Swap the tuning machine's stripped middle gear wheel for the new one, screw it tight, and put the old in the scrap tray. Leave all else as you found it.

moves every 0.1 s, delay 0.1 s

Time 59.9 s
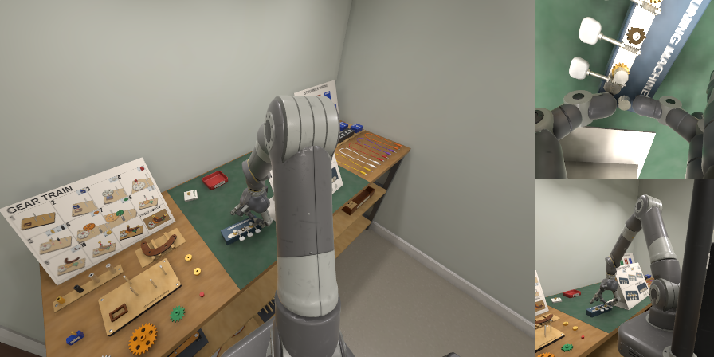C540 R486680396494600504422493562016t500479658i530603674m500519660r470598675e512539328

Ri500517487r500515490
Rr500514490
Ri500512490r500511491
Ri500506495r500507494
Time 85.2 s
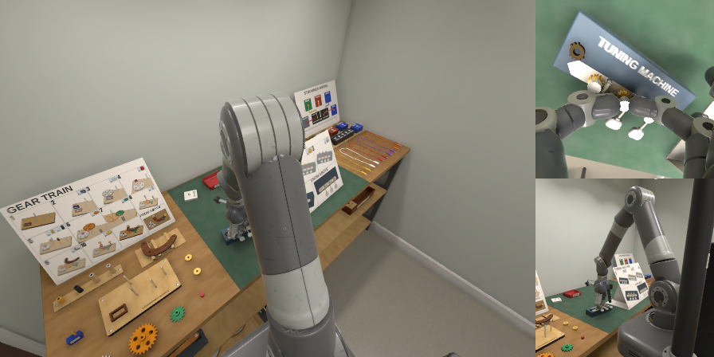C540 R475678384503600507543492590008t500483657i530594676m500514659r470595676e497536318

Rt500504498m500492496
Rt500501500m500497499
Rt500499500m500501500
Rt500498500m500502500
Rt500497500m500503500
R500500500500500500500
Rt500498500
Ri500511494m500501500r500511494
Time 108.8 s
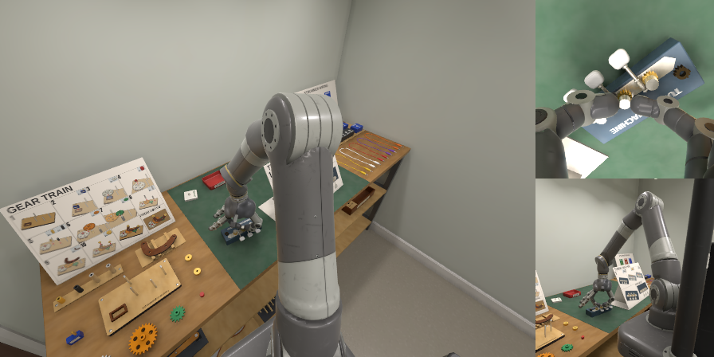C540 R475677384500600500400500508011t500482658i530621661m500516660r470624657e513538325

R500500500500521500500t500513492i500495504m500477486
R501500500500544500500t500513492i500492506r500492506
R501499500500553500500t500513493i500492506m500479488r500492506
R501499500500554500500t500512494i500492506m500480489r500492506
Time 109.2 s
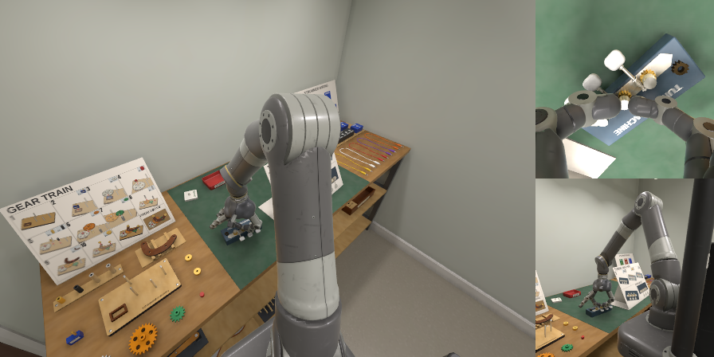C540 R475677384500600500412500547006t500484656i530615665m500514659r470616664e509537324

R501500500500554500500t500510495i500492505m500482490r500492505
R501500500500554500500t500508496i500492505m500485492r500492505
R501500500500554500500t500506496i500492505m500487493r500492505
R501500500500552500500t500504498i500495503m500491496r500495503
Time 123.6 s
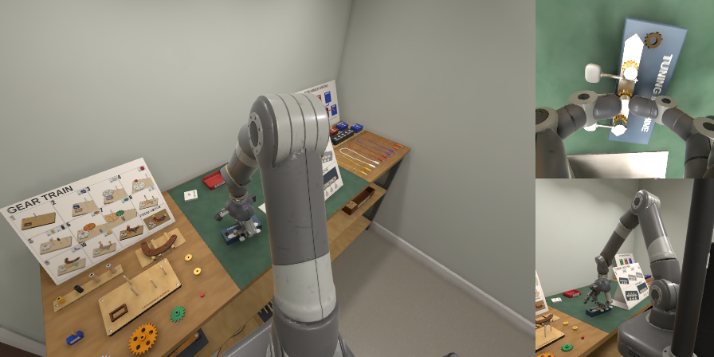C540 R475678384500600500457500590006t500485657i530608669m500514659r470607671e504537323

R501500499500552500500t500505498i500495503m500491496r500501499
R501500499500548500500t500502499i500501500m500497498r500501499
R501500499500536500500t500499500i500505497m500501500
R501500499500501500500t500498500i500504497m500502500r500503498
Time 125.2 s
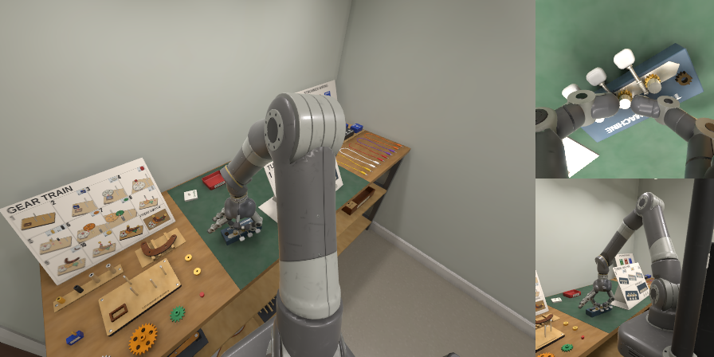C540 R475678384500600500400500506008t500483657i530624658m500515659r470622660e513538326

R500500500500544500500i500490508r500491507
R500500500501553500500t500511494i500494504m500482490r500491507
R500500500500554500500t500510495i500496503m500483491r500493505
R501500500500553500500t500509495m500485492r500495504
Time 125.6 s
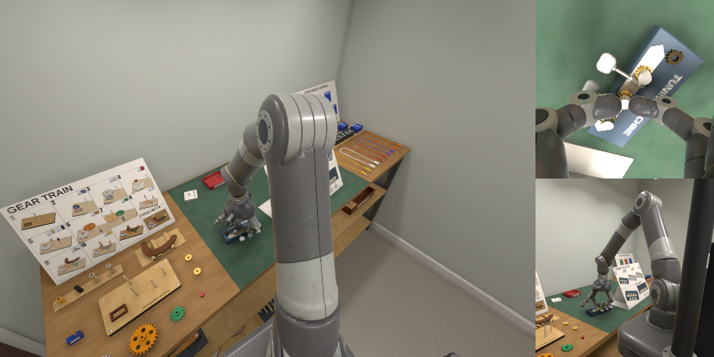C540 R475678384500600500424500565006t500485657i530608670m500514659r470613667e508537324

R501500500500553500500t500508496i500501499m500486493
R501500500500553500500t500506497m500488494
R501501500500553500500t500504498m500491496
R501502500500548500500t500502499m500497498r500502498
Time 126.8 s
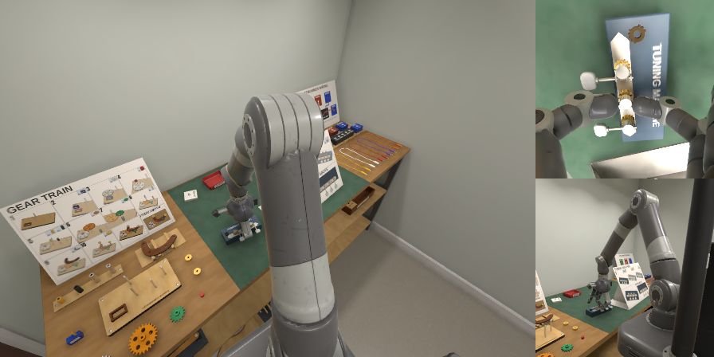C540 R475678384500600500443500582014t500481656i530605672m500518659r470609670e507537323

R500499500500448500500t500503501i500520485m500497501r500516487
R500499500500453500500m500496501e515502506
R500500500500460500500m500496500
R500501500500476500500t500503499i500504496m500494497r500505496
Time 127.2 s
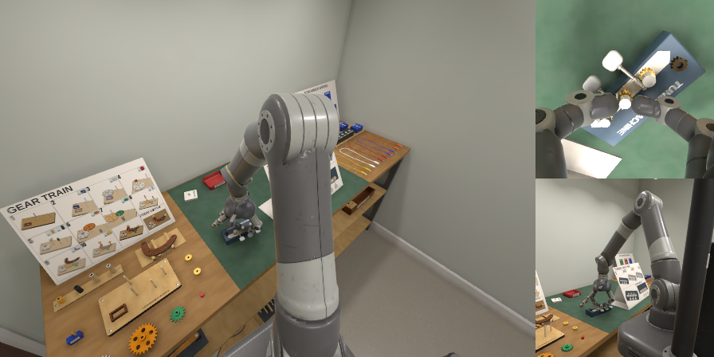C540 R475677384500600500402500519010t500483657i530621661m500516660r470620662e513538326

R500501500500495500500t500508496i500499501m500486492r500499500
R500500500500521500500t500512493i500494504m500480487r500495504
R500500500500544500500t500511494i500493505m500483490r500492506
R500500500500553500500i500492506r500492506
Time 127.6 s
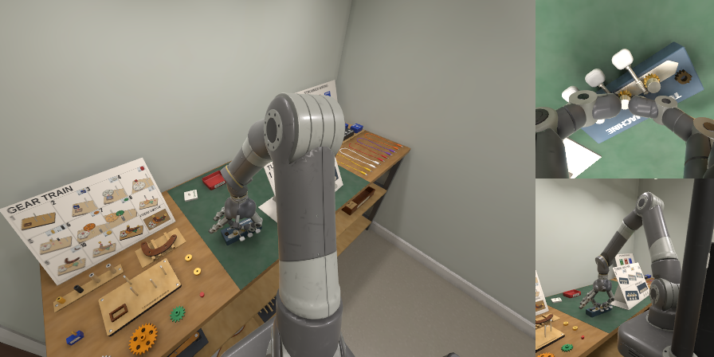C540 R475678384500600500404500528006t500484657i530617664m500514659r470618663e510538325

R501500500500554500500t500509496i500492505m500484492r500492506
R501501500500553500500t500508496i500492505m500486493r500492505
R501501501500553500500t500507497i500492505m500487493r500492505
R501502501500554500500t500506497i500492505m500488494r500493504
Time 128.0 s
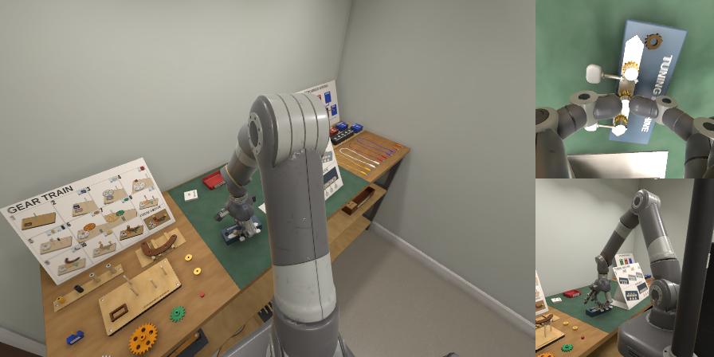C540 R474677384500600500456500590006t500485656i530607670m500514660r470608670e504537322

R501502500500553500500t500504498i500495503m500492496
R502503500499548500500t500502499i500501499m500497499r500501499
R501503499499540500500t500499500i500505497m500501501r500504498
R501503499500523500500t500498500i500505497m500502501
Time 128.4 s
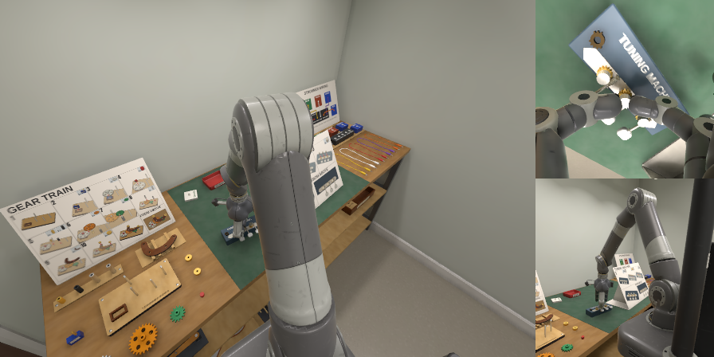C540 R475677384500600500531500595006t500485657i530603673m500514659r470604672e499537320

Rt500497500m500504500
R501502499500501500500t500496500
R500501500t500497500m500503500
Ri500505496r500505497
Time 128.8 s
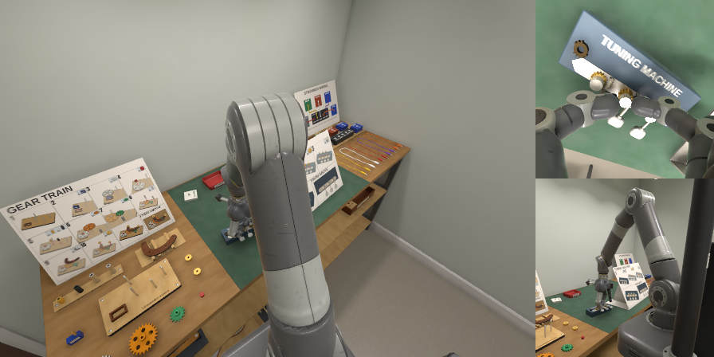C540 R475678384500600500544500590013t500482656i530606671m500518659r470608670e499537320

Rt500498501i500511492r500511492
Ri500514490
R500500500500487500500r500509492
R500500500500466500500t500499501i500508494r500509492
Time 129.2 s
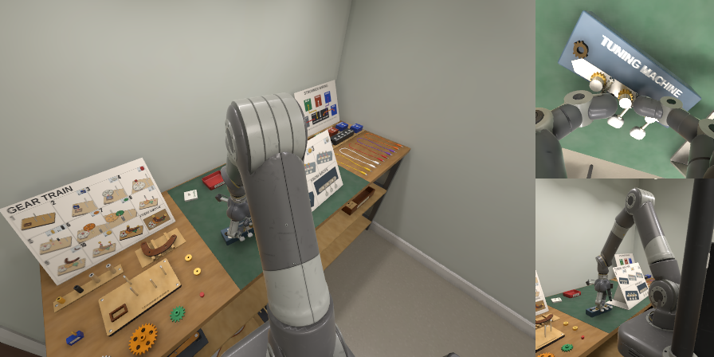C540 R475678384500600500542500591016t500480657i530618662m500519659r470615665e499537321

R501500500500453500500r500508493
R501500500500449500500r500507494
R500500500500456500500t500505500i500501499m500496500r500506494
R500500500500468500500e511501505
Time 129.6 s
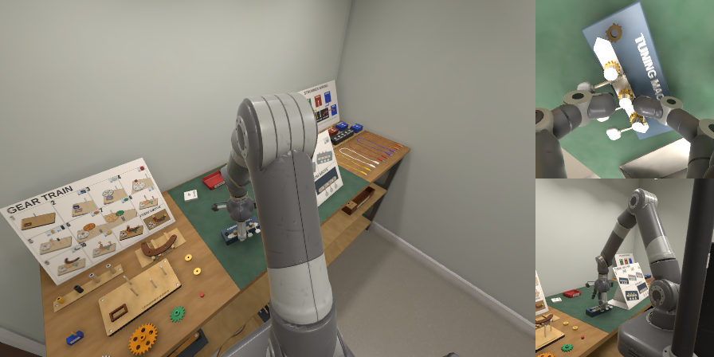C540 R475678384500600500473500596016t500479658i530624657m500519659r470620661e504537322

R500500500500480500500m500496500
R500500500500490500500t500500499i500501499m500498499r500504496
R500500500500507500500t500506496i500498501m500488493r500502498
R500500500500528500500t500512492i500495504m500479486r500499501
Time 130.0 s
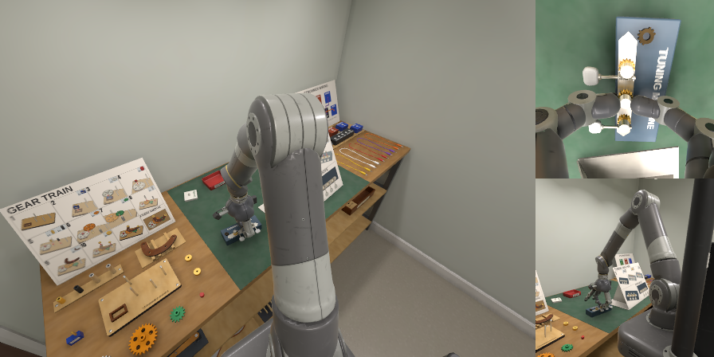C540 R475678384500600500450500586009t500483657i530623659m500516659r470619662e506537323

R500500499500540500500t500514491i500492506m500477485r500495504
R500499499500543500500t500513493i500494505m500478487r500494504
R501500500500543500500t500507497i500501500m500488494r500498501
R501500500500542500500t500499500i500507495m500499499r500504497
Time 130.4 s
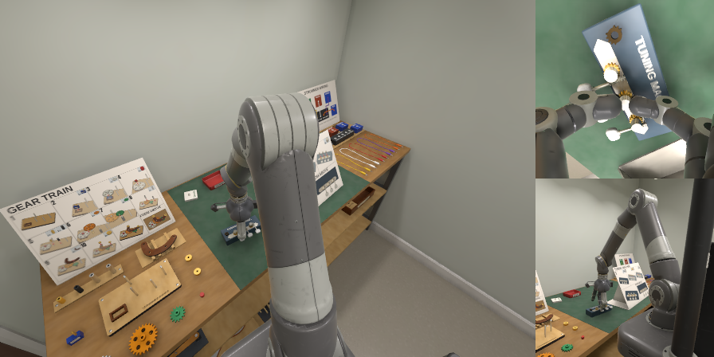C540 R475678384500600500507500600006t500485656i530611668m500514659r470612667e501537321

R501501500500532500500t500498500m500501500r500502499
R501502499500514500500t500497500m500502499r500501500
R500501499500503500500m500502500r500501499
hold
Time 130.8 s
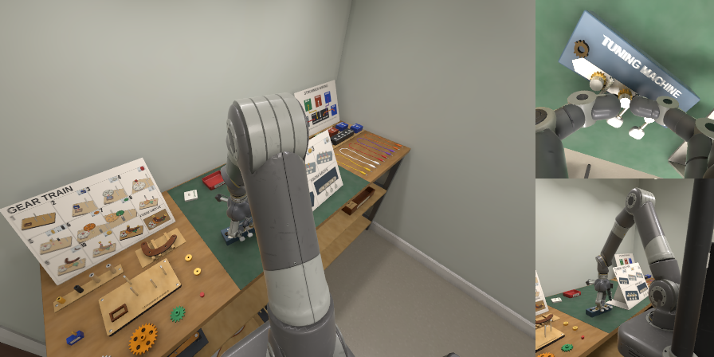C540 R475678384500600500543500590010t500483656i530617663m500516658r470615665e499537320

R500500500t500499500
R500501500500488500500m500501500
R500500500500467500500
R500500500500453500500
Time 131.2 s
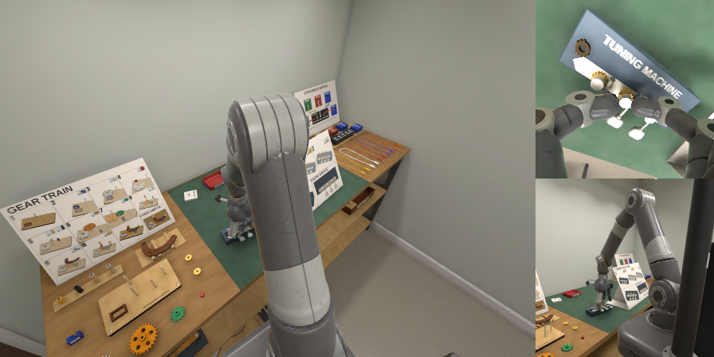C540 R475678384500600500530500595012t500482656i530618663m500517658r470614666e501537321

R500500500500449500500
R500500500500455500500t500503502i500507494m500497502r500511491
R500500500500467500500
R500500500500480500500m500496501
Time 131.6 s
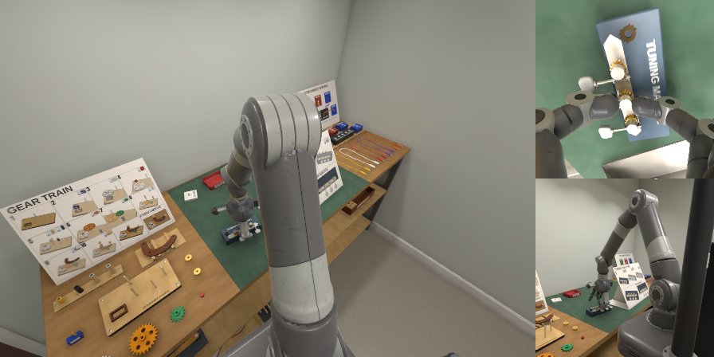C540 R475678384500600500460500592010t500483657i530621660m500517660r470618663e505537323

R501500500500491500500t500502499i500501499m500495497r500503497
R500500500500507500500t500507495i500496503m500487491r500497502
R500500500500528500500t500510493i500492507m500483488r500493506
R500500500500540500500t500508495i500492506m500485491r500492506
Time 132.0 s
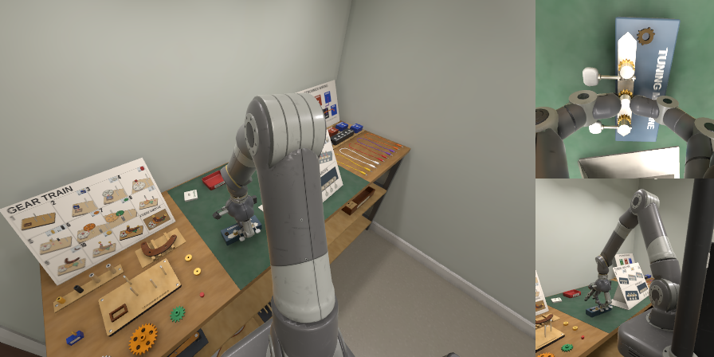C540 R475678384500600500459500591006t500485657i530621660m500515659r470618663e504537322

R500499500500543500500t500509496i500492506m500484492r500494504
R501500500500543500500t500505498i500499500m500492496r500499501
R501501500500542500500t500499500i500509493m500499500r500504497
R500501500500531500500t500498500m500502500e496501498
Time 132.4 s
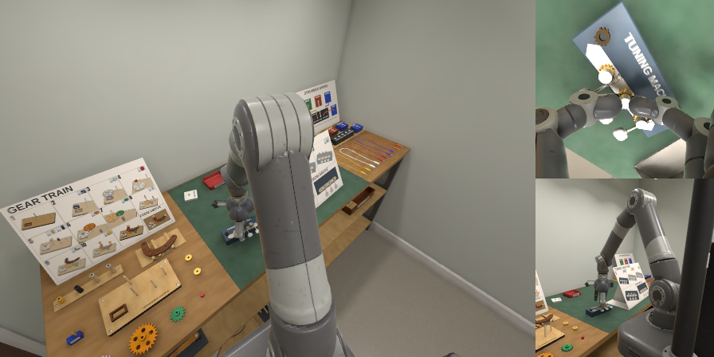C540 R475677384500600500523500597006t500485657i530610669m500515659r470613667e499537321

R500502500500514500500t500497500m500503500
Ri500503498r500501500
R500501499500500500500r500499501
Rt500499500r500501500
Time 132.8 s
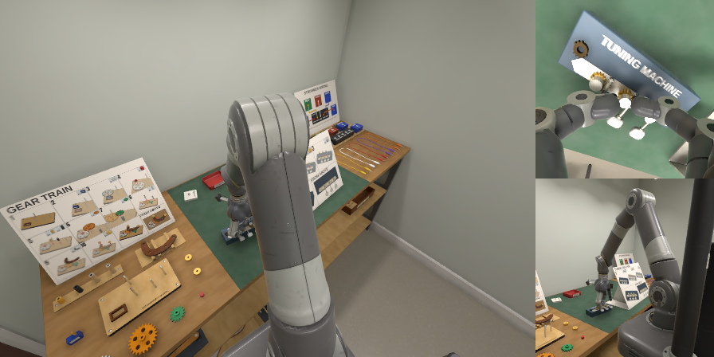C540 R475677384500600500543500590012t500482657i530620661m500517659r470617664e499537320

Rt500498500i500501499r500502498
R500495500
R500488500t500498501i500503497m500501501r500506495
R498485499500496500500i500503497r500506495
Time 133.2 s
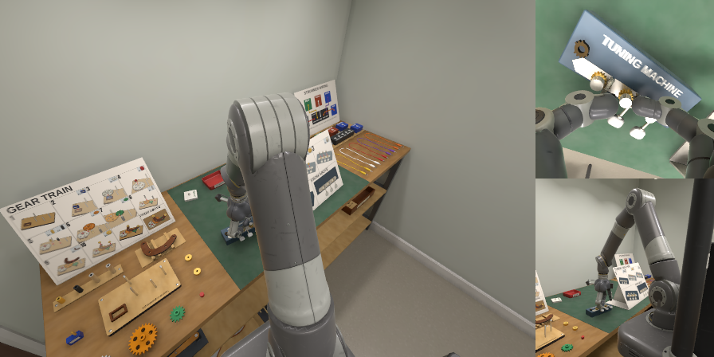C540 R475676384500600500543500590013t500481656i530621661m500518659r470618663e500536319

R493485498500489500500i500503497r500505496
R488491497500482500500t500499501r500503497
R483497496500476500500i500502499
R482501495500473500500r500501499
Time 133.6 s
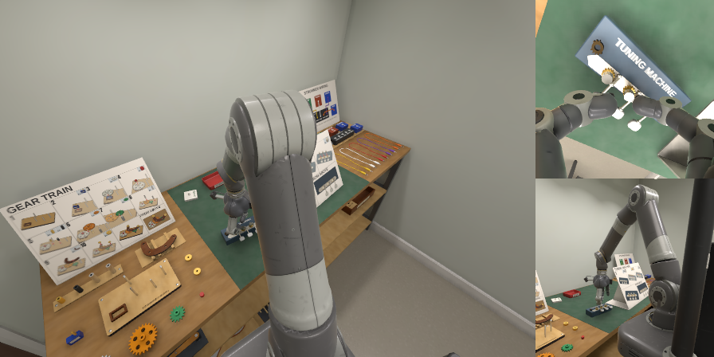C540 R471671383500600500523500597015t500480657i530624657m500518660r470623659e500534317

R481502494499472500500r500505496
R482502495500473500500r500505496
R484502496500476500500r500502498
R487501496500480500500m500501500
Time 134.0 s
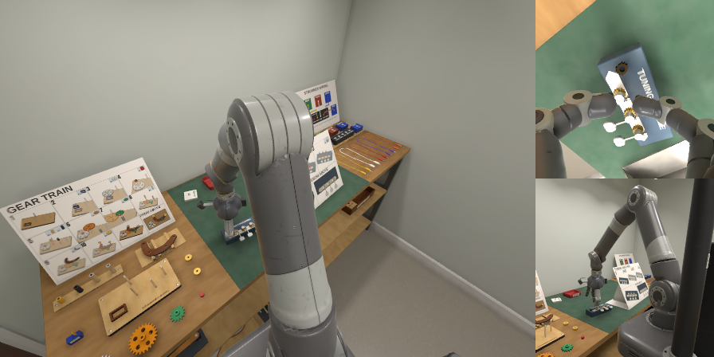C540 R463672380500600500481500598015t500479658i530625657m500518660r470625657e499535318

R489501497500485500500r500501499
R493500498500490500500
hold
hold
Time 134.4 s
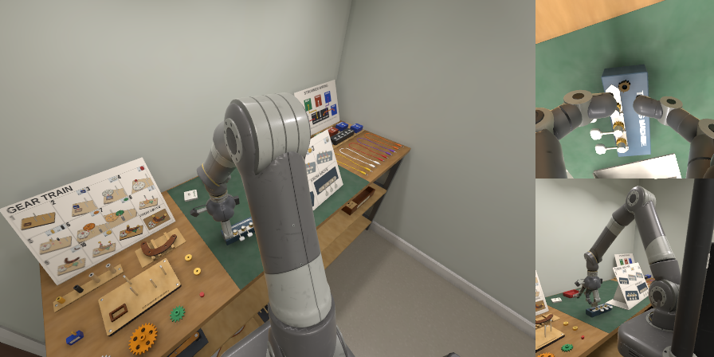C540 R458672379500600500461500592016t500479658i530625657m500519660r470623659e499536319

hold
R500509500
R500517500
R500517500
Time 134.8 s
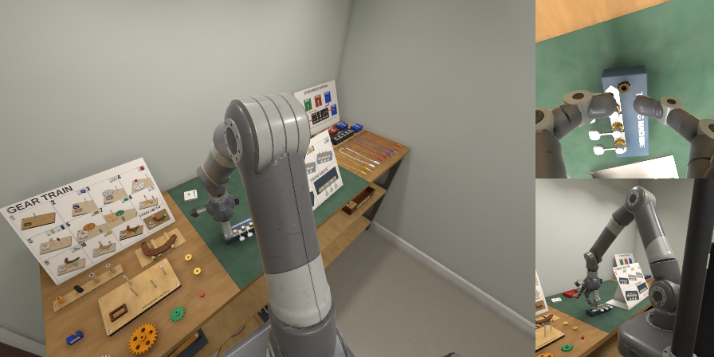C540 R458675379500600500462500592016t500479658i530625657m500519660r470623658e498537321

R500513500
R500507500
R500503500
hold
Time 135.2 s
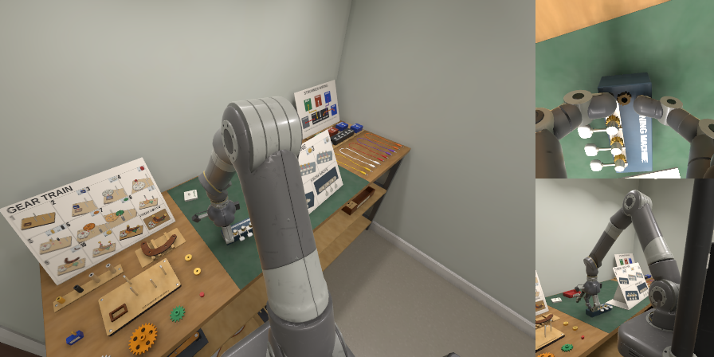C540 R459679379500600500462500592016t500479658i530625657m500519660r470623658e497539323

Rt500504500m500496500r500501499
Rt500505500m500495500
hold
Rt500504500m500495500r500502498
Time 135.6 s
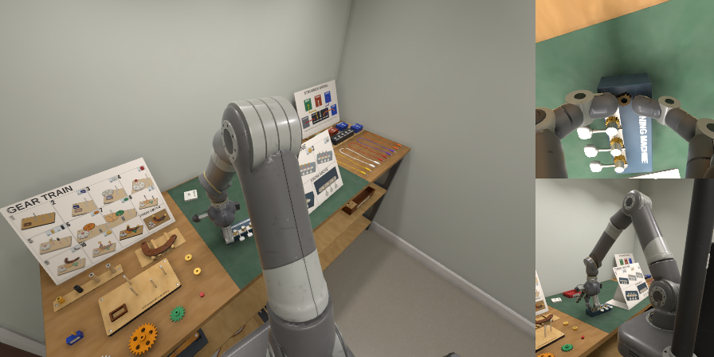C540 R459679379500600500462500592010t500483658i530625657m500516660r470623659e497539323

Rt500499500m500499500
Rt500501498i500498502m500496498r500501499
Ri500493506m500495497r500496503
Rt500503498i500492506r500494505
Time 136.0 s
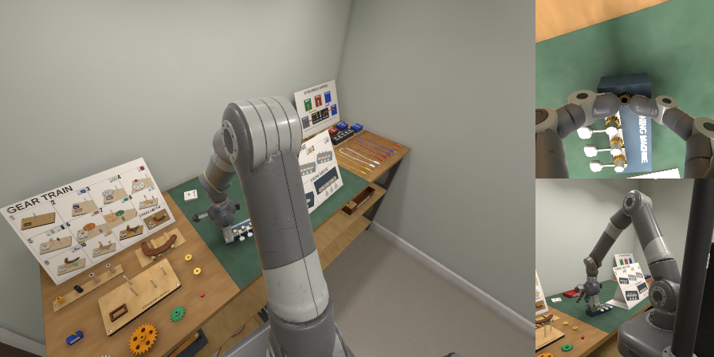C540 R459679379500600500462500592008t500483658i530624658m500515660r470621660e497539323

Ri500492506r500494505
Ri500492506r500496503
Ri500492505
R500499500i500492505r500498501
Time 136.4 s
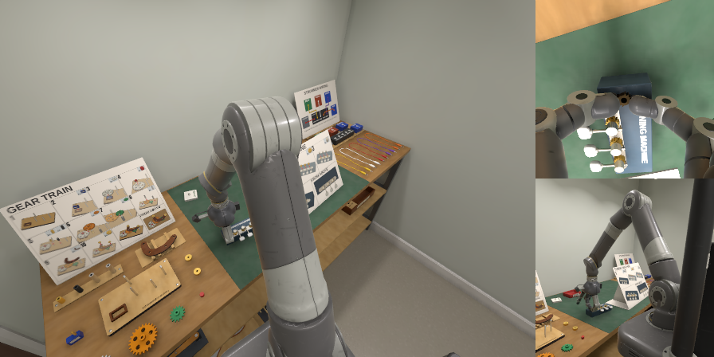C540 R459679379500600500462500592008t500482658i530613666m500514660r470613667e497539323

R500494500i500492505r500499501
R500487501i500492505r500497502
R499483506500504501500
R496482514499508502500
